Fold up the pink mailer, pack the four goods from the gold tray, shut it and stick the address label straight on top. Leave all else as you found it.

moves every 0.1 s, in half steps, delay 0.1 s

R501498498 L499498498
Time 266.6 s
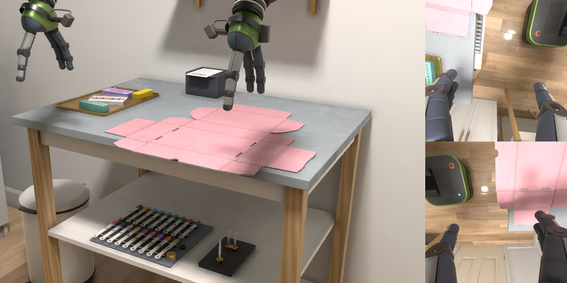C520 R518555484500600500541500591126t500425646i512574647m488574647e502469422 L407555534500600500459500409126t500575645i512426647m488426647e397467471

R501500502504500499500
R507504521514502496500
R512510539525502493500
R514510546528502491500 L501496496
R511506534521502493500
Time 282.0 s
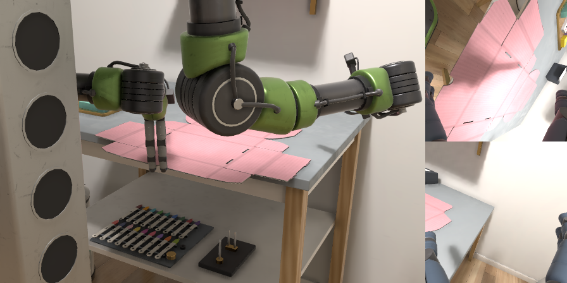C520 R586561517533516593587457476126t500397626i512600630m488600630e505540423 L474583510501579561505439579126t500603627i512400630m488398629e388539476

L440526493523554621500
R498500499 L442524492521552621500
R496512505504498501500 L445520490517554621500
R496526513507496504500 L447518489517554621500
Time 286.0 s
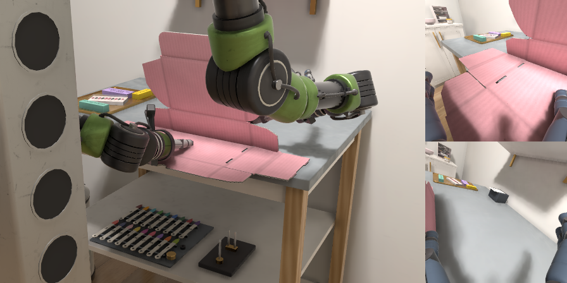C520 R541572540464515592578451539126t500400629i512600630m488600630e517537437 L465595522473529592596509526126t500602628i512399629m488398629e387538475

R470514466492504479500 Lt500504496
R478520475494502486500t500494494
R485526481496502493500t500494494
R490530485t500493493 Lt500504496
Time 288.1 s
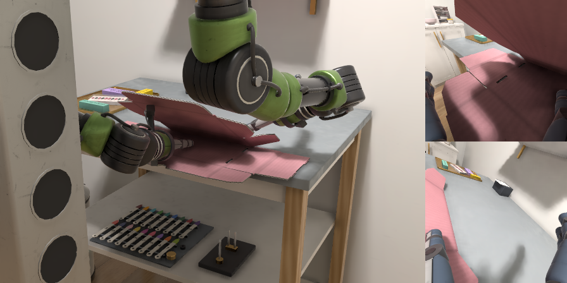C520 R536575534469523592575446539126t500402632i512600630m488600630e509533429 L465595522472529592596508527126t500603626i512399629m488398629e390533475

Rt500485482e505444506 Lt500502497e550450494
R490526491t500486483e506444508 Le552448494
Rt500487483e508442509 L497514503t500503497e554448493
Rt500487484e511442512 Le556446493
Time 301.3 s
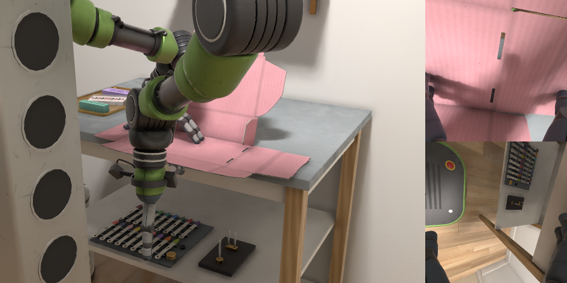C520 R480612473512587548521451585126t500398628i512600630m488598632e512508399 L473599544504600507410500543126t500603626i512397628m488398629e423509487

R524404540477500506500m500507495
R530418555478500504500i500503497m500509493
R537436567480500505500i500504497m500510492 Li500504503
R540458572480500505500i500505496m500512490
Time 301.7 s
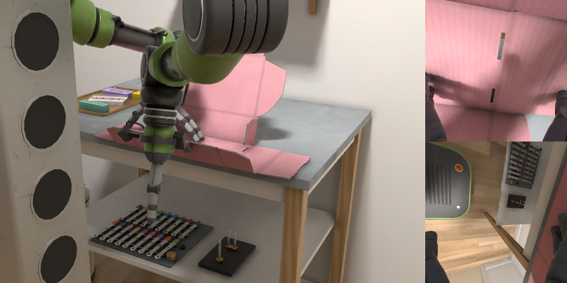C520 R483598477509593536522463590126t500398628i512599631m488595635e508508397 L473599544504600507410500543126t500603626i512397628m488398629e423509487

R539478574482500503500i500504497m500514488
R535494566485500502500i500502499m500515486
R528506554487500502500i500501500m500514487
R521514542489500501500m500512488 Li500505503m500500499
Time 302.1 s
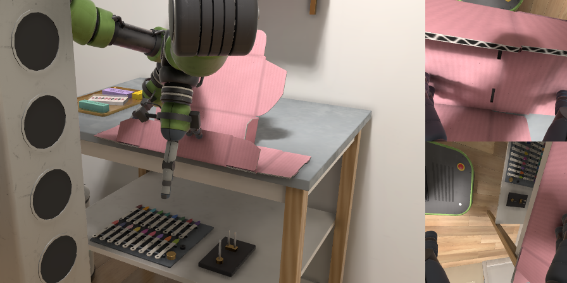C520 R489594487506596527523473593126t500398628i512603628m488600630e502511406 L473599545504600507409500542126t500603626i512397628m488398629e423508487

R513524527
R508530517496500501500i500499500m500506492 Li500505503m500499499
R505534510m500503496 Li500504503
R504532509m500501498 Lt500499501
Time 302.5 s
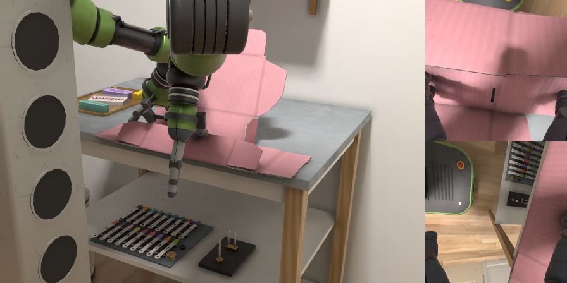C520 R491597491506597524523476594126t500398628i512603628m488610622e501511413 L473599544504600507409501542126t500604626i512398629m488399629e423508487

R504532507496502501500m500499500 Lm500498499
R502530507i500498502m500498501
Ri500497502m500496502 Lm500499499
R503522505487500502500i500496503m500494503
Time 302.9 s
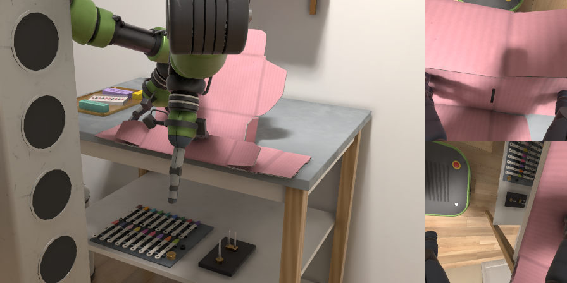C520 R491599492507596527523472593126t500398628i512605626m488611620e501511413 L473599544504600507409501542126t500604626i512397628m488396628e423508488

Ri500495504m500493504 Lt500498502m500501500
Ri500494504m500491504 Li500505504
Rm500492504 Lt500497502
Ri500494505m500493503
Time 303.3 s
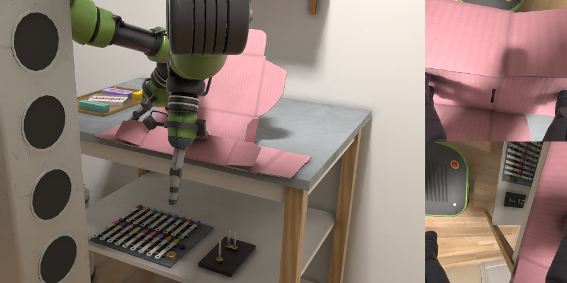C520 R491600492507596529523470593126t500398628i512604627m488610621e501511413 L473599544504600507409501542126t500604626i512397628m488398629e423508488

R501520502i500494504m500494501
Rm500495500 Li500506504
Ri500493505m500496500 Lt500499501
Rm500497499
Ri500493505m500497498
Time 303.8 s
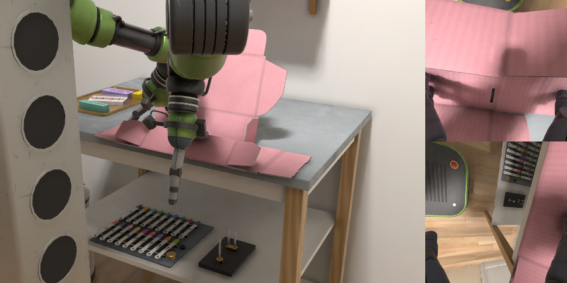C520 R491600492507595529523470593126t500398628i512604627m488610622e501511413 L473599545504600507409500542126t500603627i512397628m488398629e423508488

Rm500498497 Li500506504
R501522502i500492505m500499497 Lm500499499
Rm500499496
Rm500500495
Ri500491506m500500495 Lt500497502
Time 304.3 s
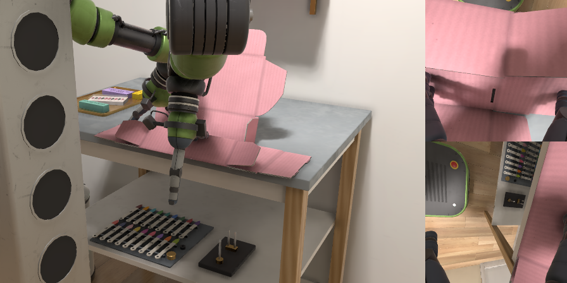C520 R491600492507595529523470593126t500398628i512604627m488610621e501511413 L473599544504600507409501542126t500604626i512398628m488398629e423508488

Rm500501494 Lt500497503
Rm500501494
Ri500490506m500501493 Li500506504m500499499
Rm500501493 Lt500496503
Ri500490507m500502493
Ri500489507m500502492
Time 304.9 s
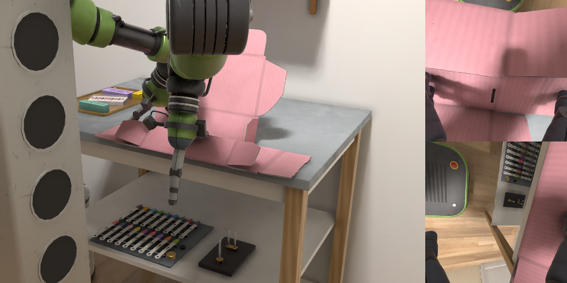C520 R491600492507595529523470592126t500398628i512604627m488611620e501511413 L473599544504600507409501542126t500604626i512398628m488398629e423508488

R501522502m500502492 Lm500498499
Rm500502493
Ri500488507m500501493
Rm500501493 Lm500502501
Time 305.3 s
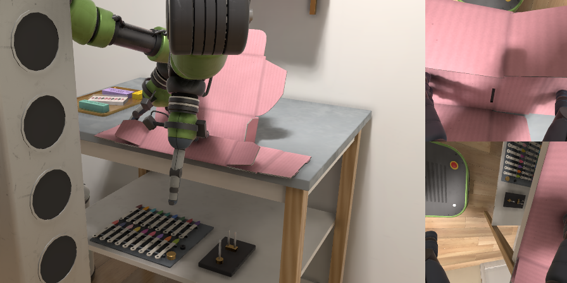C520 R491600492506595529523470593126t500398628i512604627m488612619e501511413 L473599545504600507409500542126t500603627i512397628m488396627e423508488

R502520501m500501493
Ri500488507m500496502
Rm500492507
Ri500488507m500491508
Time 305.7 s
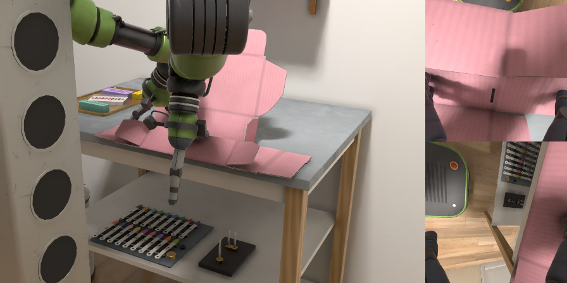C520 R491600493506595529523470592126t500398628i512603628m488611620e501511413 L473599545504600507409500542126t500603627i512397628m488398628e423508488

Rm500492507 Li500506505
R501524498m500492506
Rm500492505
Rm500492505
Ri500491505m500491504 Li500508506
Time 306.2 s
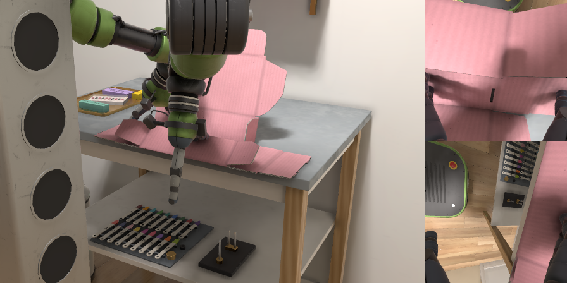C520 R491600493507595530523469592126t500398628i512601630m488607625e501511413 L473599545504600507409500542126t500603627i512396627m488397628e423508488

R501526496m500491504
Ri500493504
Ri500497502 Lt500498501i500508506
Ri500498501
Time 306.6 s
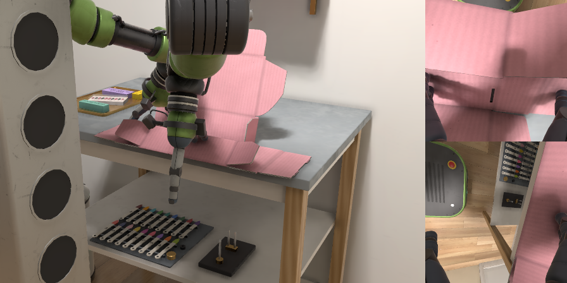C520 R491599493508595531523468592126t500398628i512597632m488602628e501511412 L473599545504600508409500542126t500602627i512397628m488397628e423508488

R503528497i500499501 Lt500499501i500509506
Ri500501500
hold
Ri500502499
Ri500502499 Li500508506
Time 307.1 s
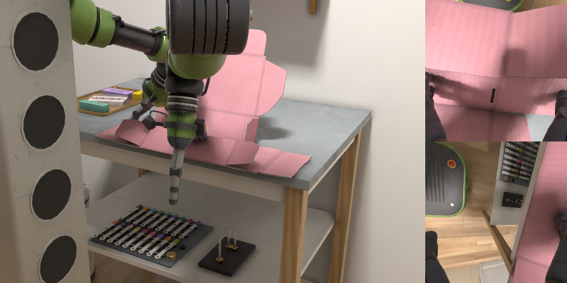C520 R491599493508595531522468592126t500398628i512598632m488603628e501511412 L473599544504600507409501542126t500604626i512398629m488398629e423508488

Ri500503498
Ri500503498
Ri500503498
R503524497i500502498m500496501
R502500494479500507500i500502498 Lt500497503
R501474488484498506500i500500499m500495501
R495464476488498505500
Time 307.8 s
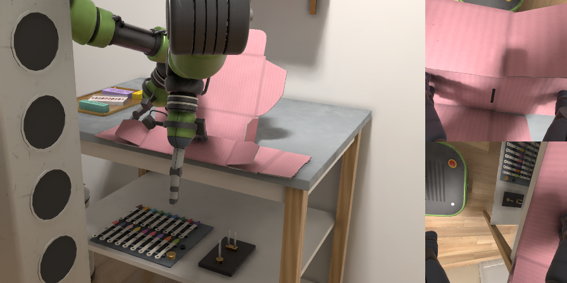C520 R491599492508595529522469593126t500398628i512603628m488601629e501511412 L473599544504600507409501542126t500604626i512397628m488398629e423508488

R485468465497498503500m500500498 Lt500496503
R476482453504500501500i500502499m500506495 Lm500499499
R471496448509500498500m500510493
R471510448511500497500m500510492 Lt500496503
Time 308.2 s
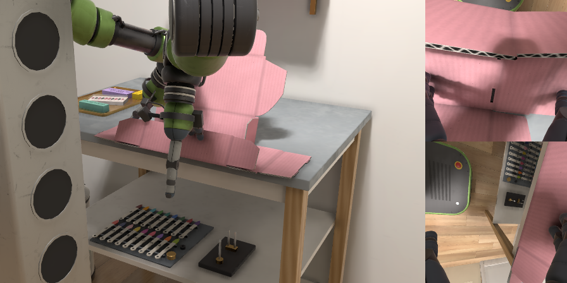C520 R489594487507595530521469593126t500398628i512602629m488593634e502511407 L473599545504600507409501542126t500603627i512397628m488398629e423509487

R471518450513500498500m500512491
R474528455513500498500m500510493
R477534456511498497500m500508495
R505536447499476496500m500504497
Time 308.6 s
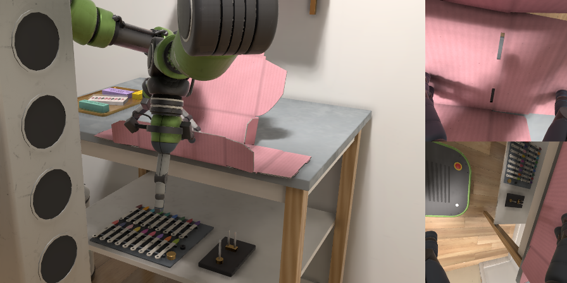C520 R485596479509593537521462590126t500398628i512603629m488600630e506509398 L473599545504600507409500542126t500602627i512397628m488398628e423508488

R539530438484448491500 Li500510507
R581518444475424486500
R612506459471412485500 Lt500498502
R630498469467408484500
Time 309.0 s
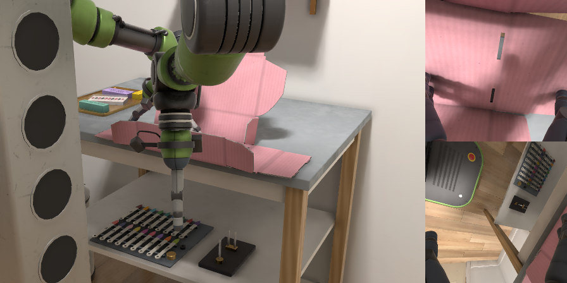C520 R491601470504595532493468594126t500398628i512603629m488602629e507507394 L473599545504600507409500542126t500603627i512397628m488398628e423508488

R639492472463408483500
R641488472459410484500m500501499
R644484477456414487500 Lt500496503
R636480490460430488500
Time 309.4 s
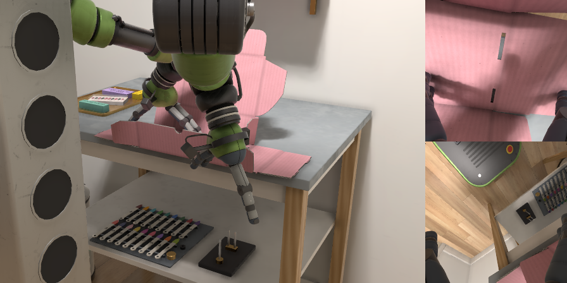C520 R512600466499599515446487583126t500398628i512603629m488601629e499508393 L473599544504600507409501542126t500604626i512398628m488398629e423508487

R625476501467448486500
R590480507479470488500 Lt500496503m500499499
R552488507
hold
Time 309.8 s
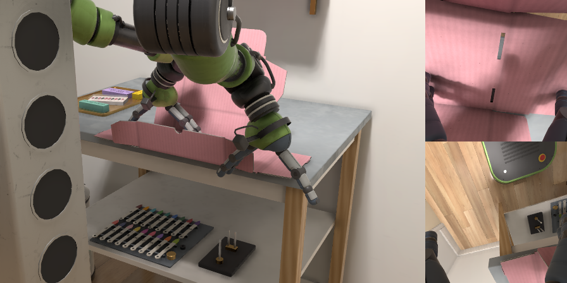C520 R531597465503600498424503565126t500398628i512603629m488601629e495509400 L473599545504600507409500542126t500603627i512398628m488398629e423508487

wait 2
Lt500497502
hold
R503500503
R523500513
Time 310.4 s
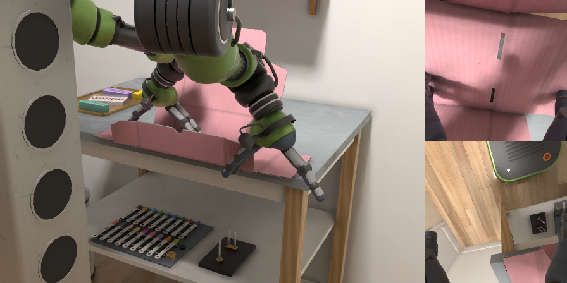C520 R532596465504600497424505564126t500398628i512603629m488601629e495510402 L473599545504600507409500542126t500603627i512397628m488398628e423508487

R547500524 Li500510507
R565496550 Lt500498502
R568492574
R546488599
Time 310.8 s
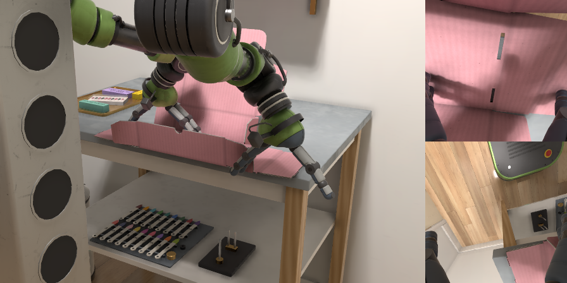C520 R538596468504600497424505564126t500398628i512603629m488601629e495510406 L473599545504600507409500542126t500603627i512397628m488398628e423508488

R517486613 Lm500499499
R483488608
R457492592500500500500
R441500568m500502498 Lt500496504
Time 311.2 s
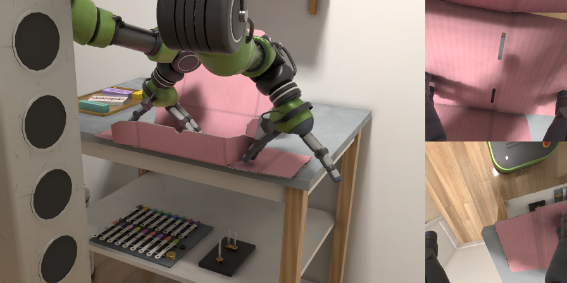C520 R543595484504600497424506564126t500398628i512603629m488601630e500512421 L473599545504600507409501542126t500604626i512398628m488398629e423508487

R434504549
R435506529m500502499 Lt500495504
R437506515i500501498m500502499
R445508503i500502498
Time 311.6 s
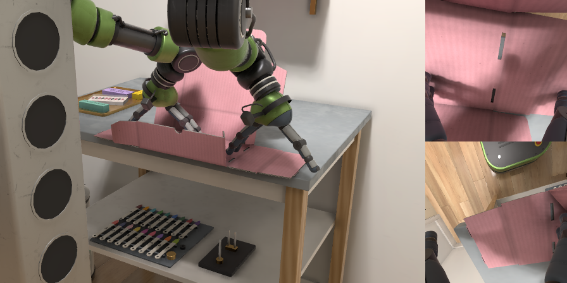C520 R533595493505600497424506564126t500398628i512601630m488601629e501511427 L473599544504600507409501542126t500604626i512398629m488398629e423508487

R456506495 Lt500495504
R469506493i500502498
R479504494
R487502496
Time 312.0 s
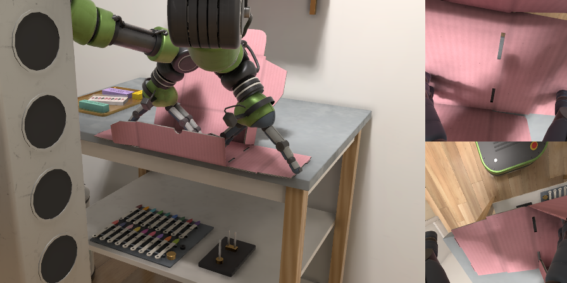C520 R526596493504600497424505564126t500398628i512602628m488603629e501511426 L473599545504600507409501542126t500603627i512398628m488398628e423508487

Ri500502498
R499500502
R507500504
R525496507i500503497
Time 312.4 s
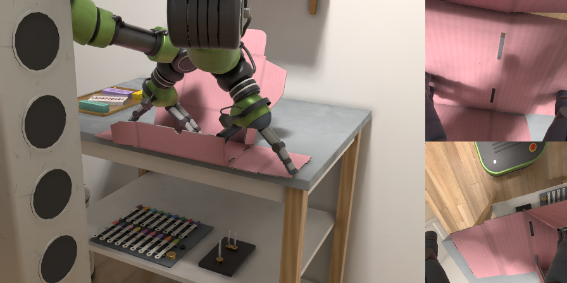C520 R524596493504600497424505564126t500398628i512601629m488603629e500511426 L473599545504600507409501542126t500603627i512398628m488398628e423508487

R546494507
R563492499
R572492488i500504496 L491518495
R570490473 L491510495
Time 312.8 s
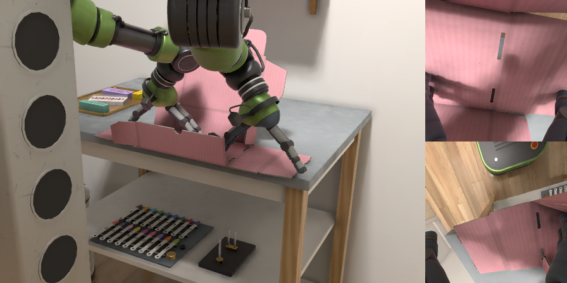C520 R530595494504600497424505564126t500398628i512601630m488603629e501511427 L473599545504600507409501542126t500603627i512397628m488398628e423508487

R564486460i500503498 L491496495
R550462458i500502498 L493472496
R538428463i500501499 L493446496
R523396478 L495424496t500500501m500499500
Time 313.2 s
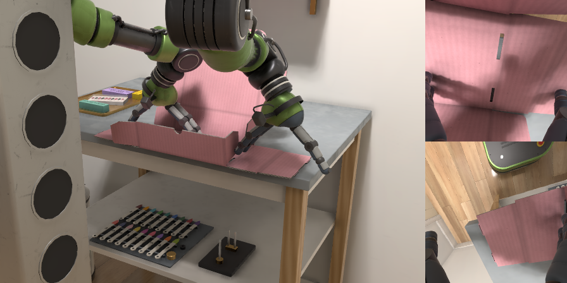C520 R541593489503600497424505564126t500398628i512603628m488603629e501512424 L473598544503600507409500542126t500600629i512400630m488398629e422509487

R513380491 L497412497t500503498i500497499m500499500
R505406497 L497432495t500503497i500492495m500501500
R502442501 Li500492495
Li500496496m500501500
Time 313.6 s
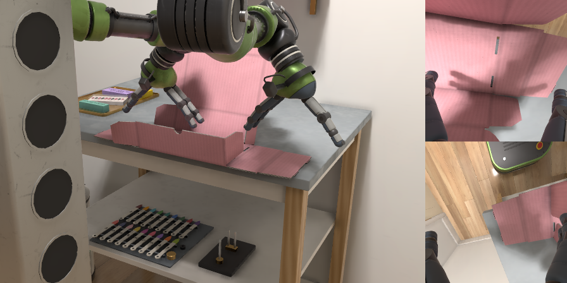C520 R544576487504600497423505564126t500398628i512601629m488603629e499512419 L472586544502600508410498543126t500602628i512402632m488397628e418510484

L500496500t500501499i500498498
hold
R498500499
hold
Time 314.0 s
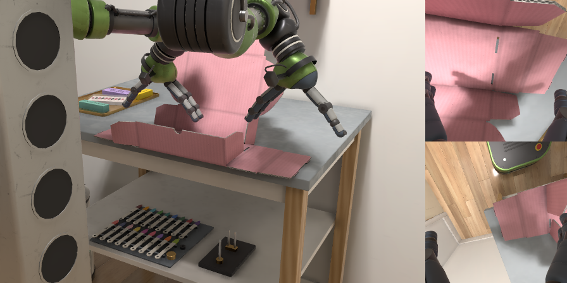C520 R544574487504600497424505564126t500398628i512601629m488603629e499512419 L472584544502600507410498543126t500602628i512398629m488399629e418510484

hold
R497500497
L500502500
hold
hold
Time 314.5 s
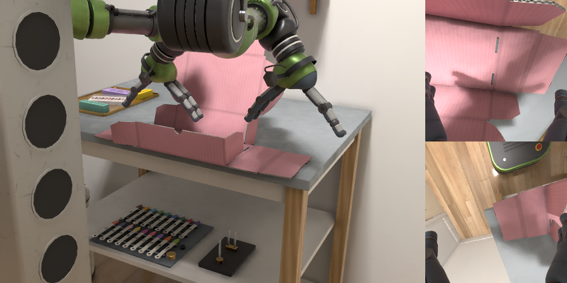C520 R544574487504600497424505564126t500398628i512601629m488603629e499512419 L472584544502600507410498543126t500602628i512398629m488399629e418510484

hold
R481518530501498504500 L471490523491502489500t500496503i500504503m500504503
R464536560502494509500 L442482550481504478500t500487509i500513508m500513508
R448550585502486509500 L416480574474506467500t500487509i500513508m500513508
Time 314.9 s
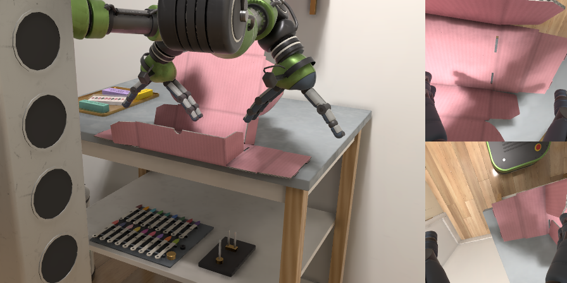C520 R543575488503600497423504564126t500398628i512601629m488603629e499512419 L471584546504600505410501544126t500600629i512399630m488400631e418510484

R441552589501482504500 L407484583472506459500t500489508i500511507m500512507
R443556588504482499500 L403488584474508455500t500489508i500510507m500510507
R448560585507484496500 L408488582477506452500t500488508i500513509m500512508
R453564584512488493500 L433488560485506465500t500486507i500513508m500511507
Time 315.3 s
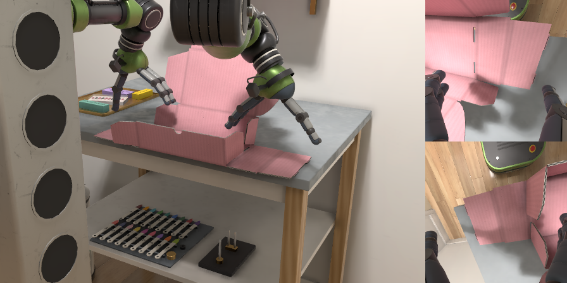C520 R534584503501600498418502557126t500398628i512601629m488603629e502511430 L457582558526596489415528545126t500585640i512414639m488415640e411511484

R456564579515490492500 L461492533493502479500t500486504i500514505m500512505
R469564558512492493500 Lt500487502i500515503m500512503
R483564530 L498498501501500498500t500487500m500510501
R493556510504498499500 Lt500488500i500513500m500513500
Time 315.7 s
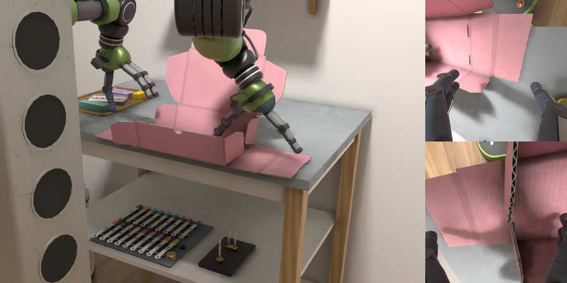C520 R528594514505600504415503552126t500398628i512601629m488603629e502510440 L451580564537591484420541544120t500568646i512432647m488430646e409510487

R498546499 Lt500488500i500512500m500512500
R499528498 Lt500488500i500511500m500512500
Lt500488500i500512500m500512500
R499520496m500498501 L500500500t500488500i500512500m500512500
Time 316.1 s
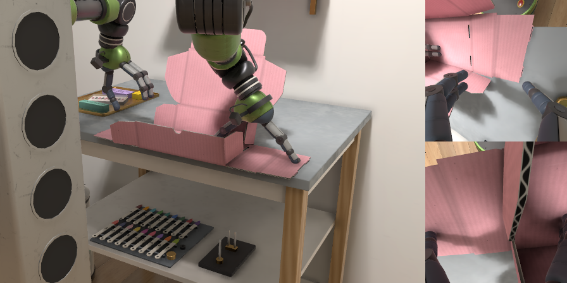C520 R527599516504600507414500552126t500397627i512603628m488604628e502509443 L451580564538591484420541545091t500553646i512445647m488444646e409510487

Lt500488500i500512500m500512500
Lt500488500i500512500m500512500
Lt500488500i500512500m500512500
Ri500499501 Lt500488500i500512500m500512500
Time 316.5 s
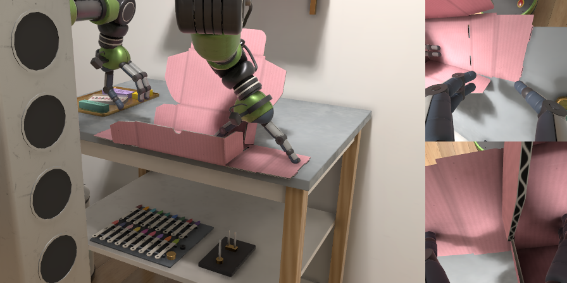C520 R527599516503600507414499552126t500397627i512603628m488602628e502509443 L451580564537591484420541545063t500539646i512460647m488459646e409510487

Lt500493500i500512500m500512500
L504500501t500495500i500505500m500510500
Lt500496500i500505500m500505500
Lm500501500
